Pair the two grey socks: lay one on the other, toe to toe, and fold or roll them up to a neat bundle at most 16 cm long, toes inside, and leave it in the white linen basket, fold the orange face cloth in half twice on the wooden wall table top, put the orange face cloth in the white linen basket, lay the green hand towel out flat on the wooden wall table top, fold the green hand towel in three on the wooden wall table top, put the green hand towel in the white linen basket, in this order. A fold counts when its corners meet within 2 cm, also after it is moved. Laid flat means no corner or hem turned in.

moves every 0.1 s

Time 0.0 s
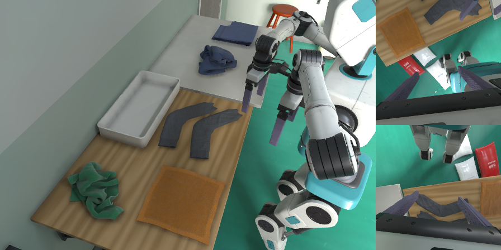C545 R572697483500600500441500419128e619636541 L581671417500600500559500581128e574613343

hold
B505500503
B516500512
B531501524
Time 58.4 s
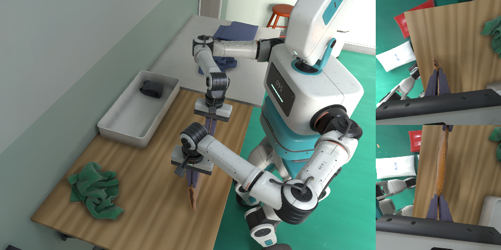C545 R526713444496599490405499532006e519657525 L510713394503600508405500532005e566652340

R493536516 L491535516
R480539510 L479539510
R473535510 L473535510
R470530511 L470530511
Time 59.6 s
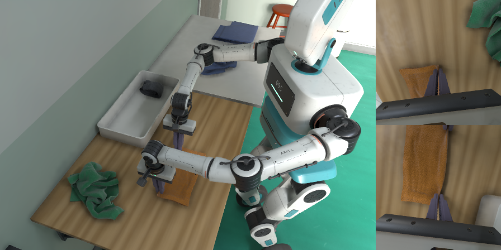C545 R494748458497600491405500532006e523672535 L478748408504599510405501533005e544669375

R496502502 L495502501
hold
hold
hold
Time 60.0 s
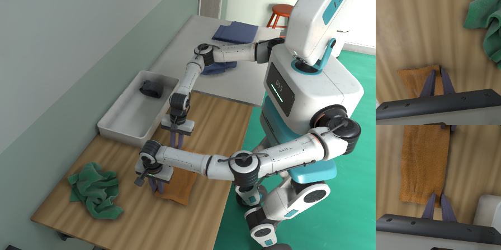C545 R493749459496599491405500532019e523672535 L477749409504599510405500533019e544669377

R499500500500500500510 L499500500500500501510
R492499502 L492499503500500502500
R485496505 L485496505500500503500
R484487506 L484488506500500503500
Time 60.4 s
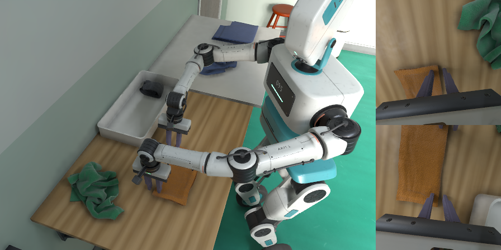C545 R489748460497600491405500532029e523672534 L472747410501600510405497532029e543669380

R489479504 L489479504500500503500
R498476500 L498475501500500500500
R504478498 L504479498500500497500
R505487498 L504488499
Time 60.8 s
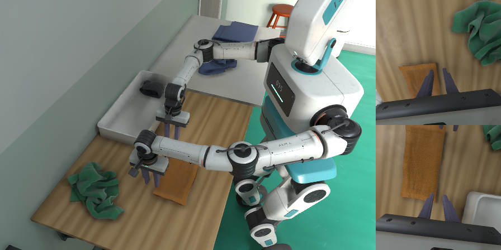C545 R488738460496599490405500532029e522667535 L472738410501600510405498533029e542664381

L502496500
hold
hold
R499501499500507498503 L505500499500507501503
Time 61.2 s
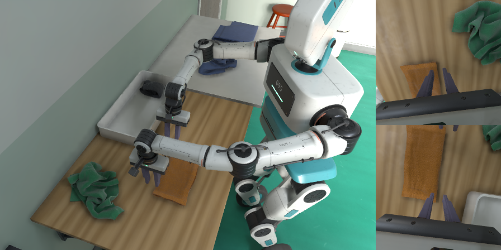C545 R488738460497599491406500533029e522667535 L472737410502600510406498534029e542664381

R498501499500515496505 L512501498500515502504
R497500498500522494500 L518501497500522504500
R497501497500528493507 L522501496500527506507
R496501496500530493500 L524501495499530507500
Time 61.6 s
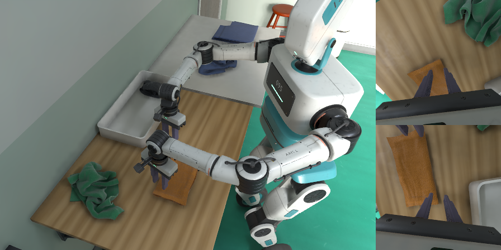C545 R487738459503600491425508565036e521668532 L480738409497600509424492565036e547664368

R496501497501531493500 L524501496499531507500
R496501497502531493500 L524501497499531506500
R496501496502530493504 L525501497498531506504
R497501495503530493500 L525501498497531507500
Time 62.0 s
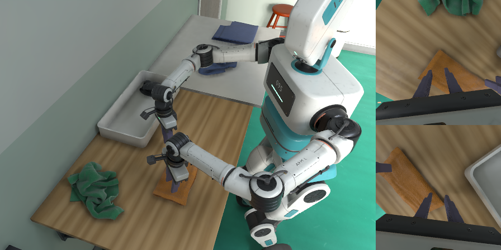C545 R485738457510599491464512592040e521668527 L491738407490599509464488593040e554664354

R497501493504531493503 L525501500497530507503
R498501486504531492500 L525501507496530507500
R501501477504529492504 L525502514495529508503
R504501463505526492500 L524501527496526508500
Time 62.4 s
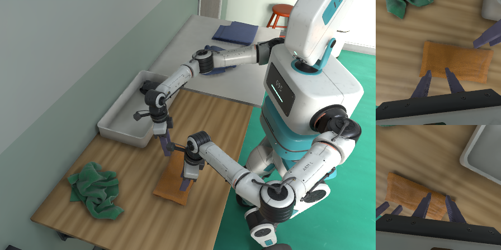C545 R485739449518598491510507599047e520669516 L502739412481598508510493599046e560663347

R507501453504522492500 L522501536496522508500
R507501457503516495500 L517501534497516506500e489496513
R505501469501511498500 L512501526498510504500e490498513
R502500484 L506500514499505502500e495500507
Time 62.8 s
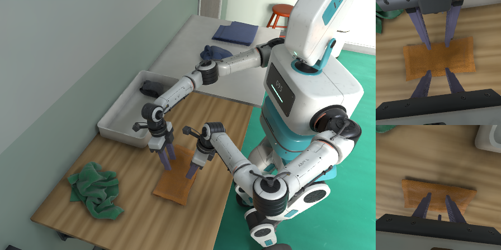C545 R489739433523597490532502595047e523668496 L509739425475596509532500595046e556663351

R500500495 L502500504500501501503
R499501500500500500500 L500500500500500500500
R500501500
hold
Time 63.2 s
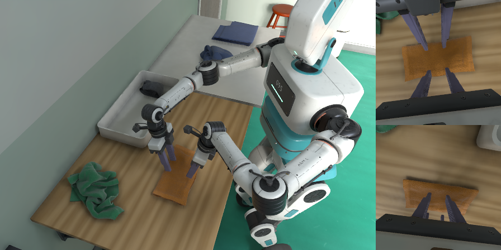C545 R489739432523597490532502595047e523668494 L509739426475596508532500595049e556663352

hold
hold
hold
R499505500499500501503 L496506501
R498511499 L493512501
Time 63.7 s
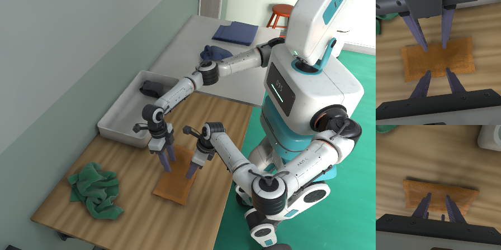C545 R488741432522597489532503595047e523669495 L508741426475596508532500595049e555663352

R498518500499501501500 L494518501
R499520500499501502500 L498520500
R500520500499500502500 L500520500
R500518500499500501500 L500518500
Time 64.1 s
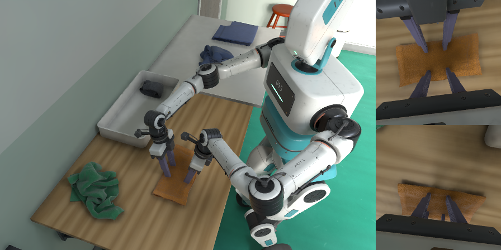C545 R488749432521597488532505594050e524673496 L507749426475596508532500595049e555667354

R499511500 L500511500
R499508500500500500493 L501508500500500500494
hold
hold
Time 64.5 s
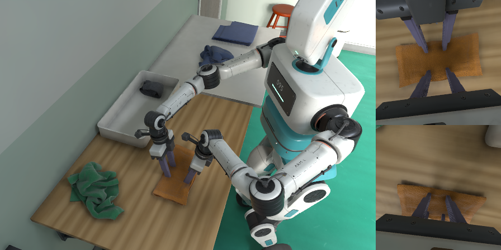C545 R488749432520597489533504594043e524673495 L507749426474596509532500595043e555668354

hold
R499508500499500500492 L500508499500500499492
L500509499
R499508499499500500492 L501509498500500499492
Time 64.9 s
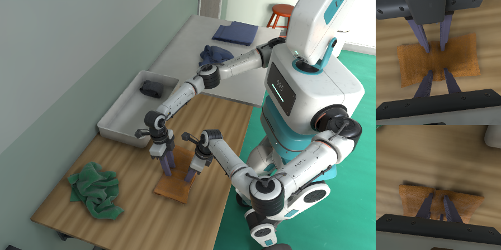C545 R488749433520597488533504594029e524673495 L506749426473596509532500595030e555668354

hold
R500507499499500500490 L501508498499500499490
R500508499499500500490 L501509498499500498490
R500508499499500500490 L501509499500500498490
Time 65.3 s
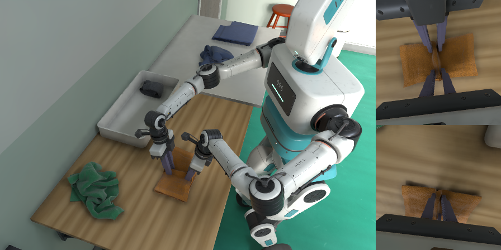C545 R488749432520597488533505594015e524673495 L506749426474596509532500595021e555668354

R500508499499500500490 L501509499500500499490
R500507500500500500493 L501508498500500499490
R500507500500500499493
R500507500499500499493
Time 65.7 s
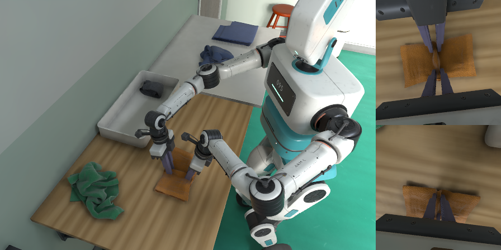C545 R488749432520597488533505594015e524673495 L506749426474596509533500595014e555668354

L501508499499500499493
R500507500500500500494 L501508499499499499493
R500507500500500500494 L501508498500499499495
R500507500500500499494 L501508498500500499495
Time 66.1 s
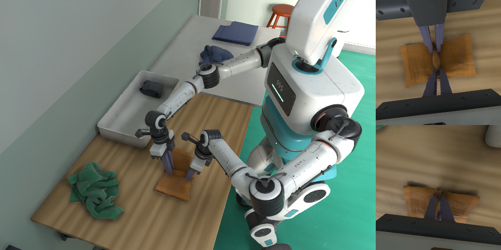C545 R488749432520597487533506594012e524673496 L506749426474596509532500595010e555668354

L501508498500500499495
hold
hold
R499497499499500499500 L501498497497499499500
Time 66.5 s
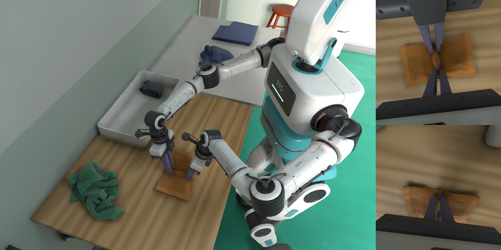C545 R488749432520597487533506594011e524673496 L506749426473596509532500595009e555668354

R499485498497500499500 L500486495494499500500
R498470497495500499500 L499471494492499502500
R497459495493501500500 L499460495491499503500
R497458494490501502500 L499459494488498504500
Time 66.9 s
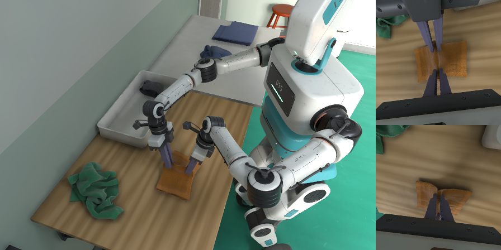C545 R487735430521595479533514593011e522669501 L506735424470595497530513594009e553661356

R497461494487502504500 L498462493486498504500
R497468495485502505500 L498468494485498505500
R497473495484502505500 L498474494484497506500
R497477494484502505500 L498479493484497506500
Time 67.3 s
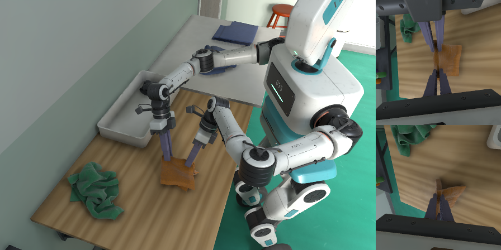C545 R486722427513589457534536587011e520668516 L505722421463589474525536590008e547651365

R497479494484503505500 L498480494484497505500
R497480495485503505500 L498481495485498505500
R498483497488502504500 L499484495488498505500e495483524
R498490498493501502500 L499491497493499503500e498486514
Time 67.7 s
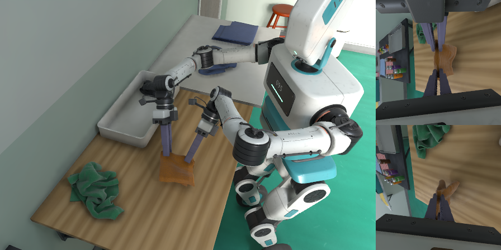C545 R486714425506580440534555577011e521672528 L504714419458579456519555581008e544644376

R499497499497500501500
hold
hold
hold
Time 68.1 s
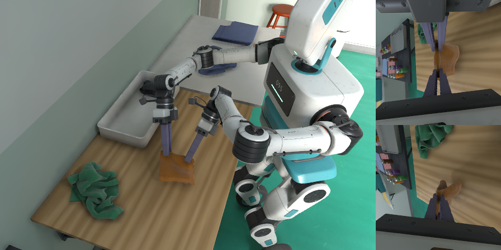C545 R486714425506579439534556576011e522672529 L504714419458579456519555581008e544642377

hold
hold
hold
hold
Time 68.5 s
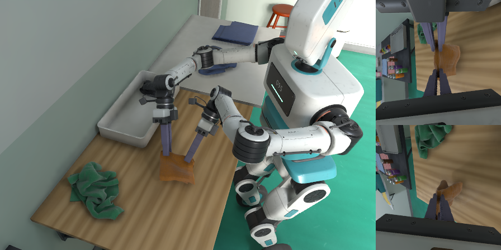C545 R486714425506579439534556576011e522672529 L504714419458579456519555581008e544642377

hold
hold
hold
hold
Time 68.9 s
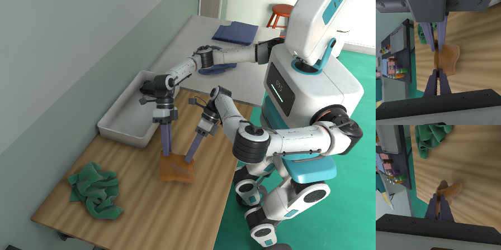C545 R486714425506579439534556576011e522672529 L504714419458579456519555581008e544642377

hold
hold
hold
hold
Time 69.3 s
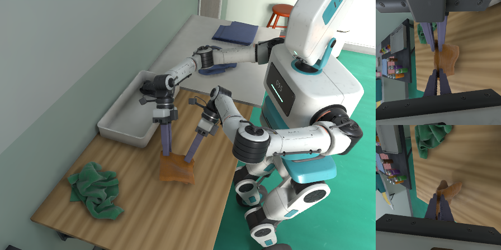C545 R486714425506579439534556576011e522672529 L504714419458579456519555581008e544642377

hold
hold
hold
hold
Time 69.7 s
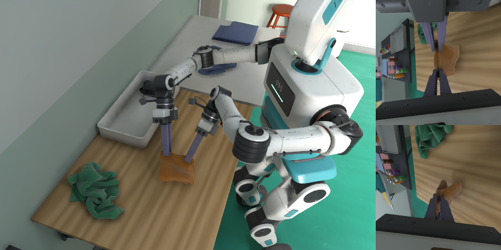C545 R486714425506579439534556576011e522672529 L504714419458579456519555581008e544642377

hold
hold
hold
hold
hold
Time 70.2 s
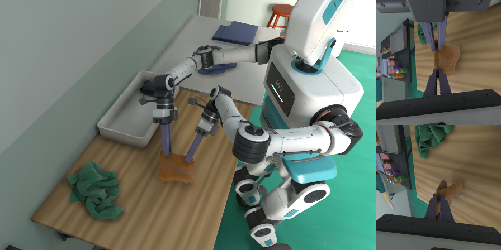C545 R486714425506579439534556576011e522672529 L504714419458579456519555581008e544642377

R503507509 L504508509e498494513
R506514520 L507515520e495496525
R509516533 L510515532
R510515541501500500500 L511515539
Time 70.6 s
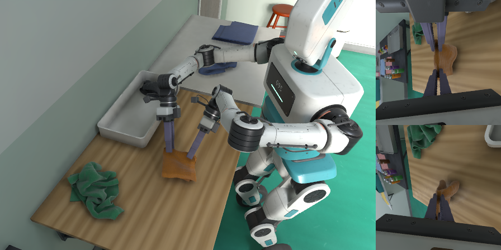C545 R489720436506579439534556576011e524675537 L507720429458579456519556581008e542642386

R510518543503500499500 L511518542503500499500
R510521542506499497500 L511521542506501497500
R510526539510498496500 L511526539510501496500
R510530537513498496500 L511530536513502495500
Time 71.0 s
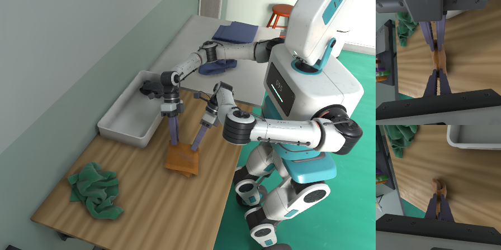C545 R493730453510585448534546582011e529677549 L511730447461585465522546586008e540649399

R510531534516498495500 L511531533515502494500
R510530532518498494500 L511530532517502493500
R510527530518498494500 L511527530518503494500
R510523528517498495500 L510523528518503494500
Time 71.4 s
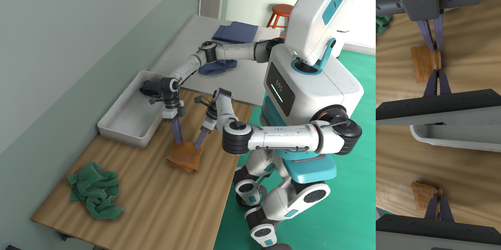C545 R497742467519594471534521592011e528676548 L516742461468594488529522593008e540658397

R508517526515498495500 L509517525515502494500
R507512521512498496510 L508512521512502495511
R504507513507498498508 L505507512508501497500
hold
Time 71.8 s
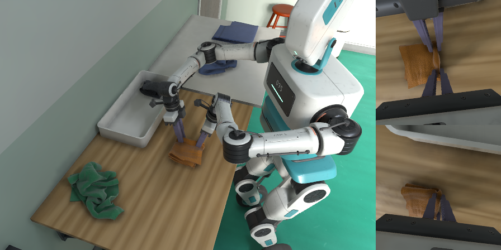C545 R500747475523596486532506594021e527676546 L518747468473596502531506595019e540664394

L501501501
hold
hold
R501500501501500500511 L500500501501500500511
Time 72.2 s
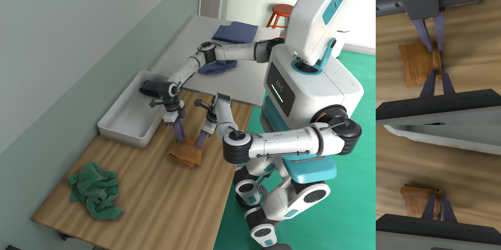C545 R500747475523596486532506594019e527676545 L519747468473596503531506595028e540664393

R503498509503500499500 L503498509503501499500
R506494516505500498500 L505494516505501498500
R505484514504500498500 L505484514
R503475508 L503474505502500499500
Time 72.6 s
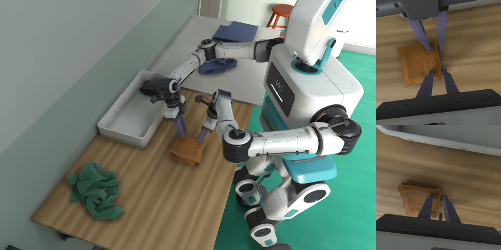C545 R501742480525596491532500595030e527674547 L520742473475596508532501595030e540664394

R502475501501499501500 L500474484501500499500
R503482497502499503500 L499480464499500498500
R503489497502500503500 L499487452499500497500
R505495501501500504500 L500492448499500497500
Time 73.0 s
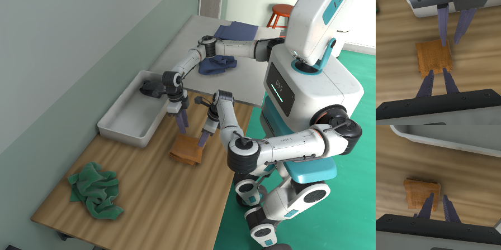C545 R503735480521598493532500595030e527670548 L520734457478597508532500595030e542658380

R506498502501500504500 L501494447499500497500
R506498501501500504500 L501494447498500497500
R505497501502500504500 L501495446498500496500
R505497500502500504509 L500495446498500496500
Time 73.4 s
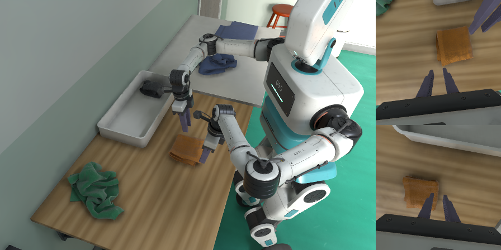C545 R505734480514599495532500595030e528669551 L521731433482598507532500595030e550655359

R505498497502500505500 L495495447498500497500
R504499491502500505537 L488495450498500497500
R503501480502500506500 L475496459498499496500
R502502472502500506535 L464498469498499496500
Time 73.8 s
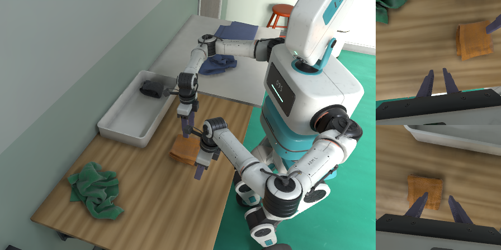C545 R507733474505600498532500595077e527668548 L514729413487599505532500595030e560654346

R501502472502500506500 L464500479498500496500
R500502478502500504500e491496478 L471500487
R500501488501500502500e495496488 L484500494
R500500496
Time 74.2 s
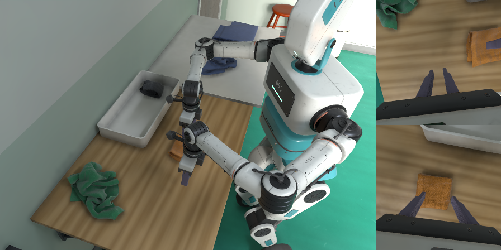C545 R507734466500600501532499595085e523667539 L504729408491600504532500595030e558654348

hold
hold
R501504492500500500486 L498500495500500500500
R503508483500500500460 L496500490
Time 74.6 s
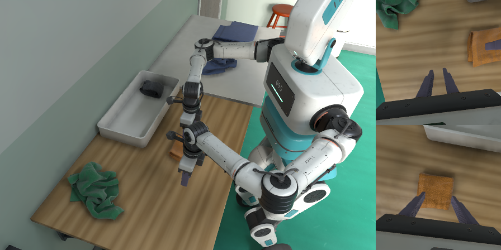C545 R508735464500600500532500595085e523668538 L503729407490599503532500595030e558654348

R505513475 L494500484
R506517471500500500460 L494500482
R504520477499500500478 L495500486
R502522487 L497500492
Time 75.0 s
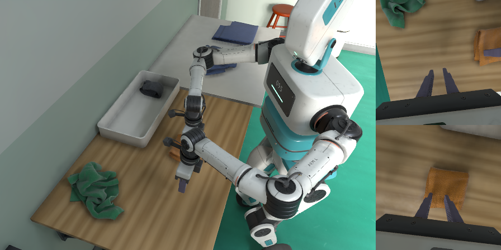C545 R510743454501600500532500595039e521672528 L501729400490599504532500595030e561654345

R501522496500500501500
R501518499500500501493
R500511501
R501506503500500500493
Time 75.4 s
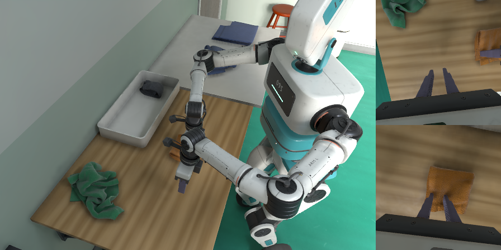C545 R510748453499600500532500595027e522675527 L501729400490599503532500595030e561654345

R501506504 L499501500
R502505506500500499490
R503505509500500499490
R504506511501500499490
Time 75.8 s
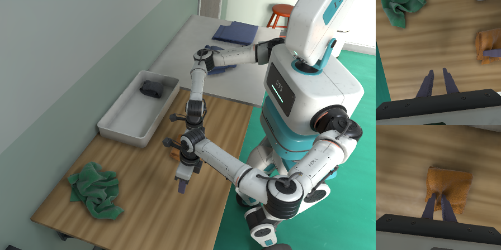C545 R511748455500600499532501595014e522675529 L501729400490599503532500595030e561654345

R503506509501500500490
R502506506501500500494
R502506505501500499494
R501506504501500499495
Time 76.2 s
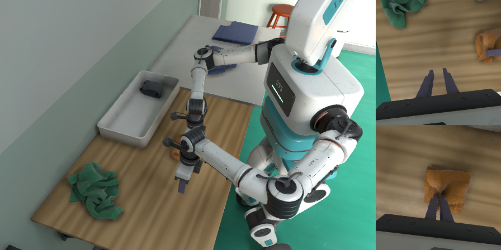C545 R511748456499600499532502595008e523675531 L501729400490599503532500595030e561654345

R501506504502500499495
hold
hold
R501498503
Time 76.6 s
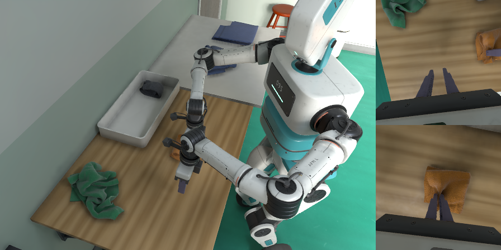C545 R511748456500600499532501595008e523675530 L501729400490599503532500595030e561654345

R500492503501502499500
R494491501500506500500
R489493498500510500500
R489500497500510500500
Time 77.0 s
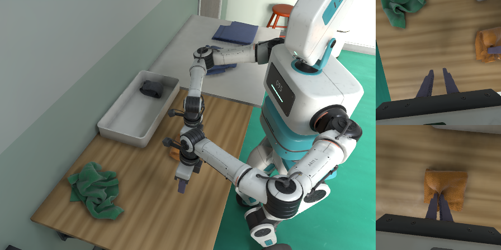C545 R508745456500600500541500591008e522674530 L501729400490599503532500595030e561654345

R491506498500508500500
R495506499500505500500
R498502500
hold
hold
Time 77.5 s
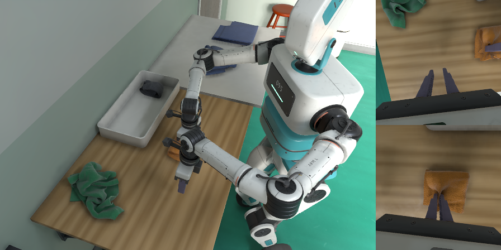C545 R506746455500600500546500589008e522675529 L501729400490599503532500595030e561654345

R500497501498500501500 L501501505501494499500
R501494501495500501500 L501502510502487498503
R501491502492500502500 L502504516503480497500
R502490503490500502500 L503505520505475496500
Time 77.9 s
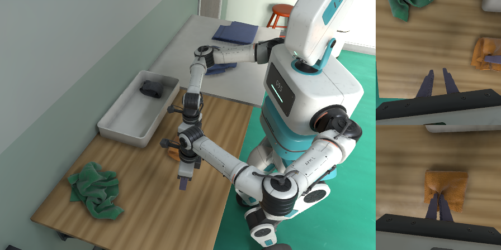C545 R507743456498600491546509588008e523674534 L501730405493600505509495599030e559655347

R502488503489500501500 L503505521505473495500
R502488503489500501500 L503505522504472495504
R502488503489500502500 L503505523504472495500
R503488504489500502500 L503506524504472494500
